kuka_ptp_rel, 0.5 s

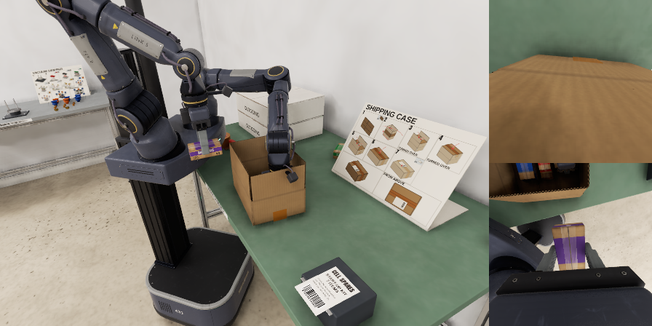R joints 5 -2 10 131 -24 56 -18, 293 -232 293, 0 0 -100, 61 -79 0, 53. L joints -3 91 47 73 -83 68 22, 474 -99 34, 0 0 -100, -79 -61 0, 52. Torso joints 584. Base. Camera 693 -855 621, -36 80 -48, 93 36 -9

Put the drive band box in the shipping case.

R: PTP_REL {A1 0.07, A2 0.22, A3 -0.06, A4 0.22, A5 -0.19, A6 -0.43, A7 0.14}
R: GRIP(44.2)
L: PTP_REL {A1 -0.58, A2 -5.17, A3 2.85, A4 2.64, A5 3.20, A6 3.91, A7 0.25}
SET_torso({t1 2.0})
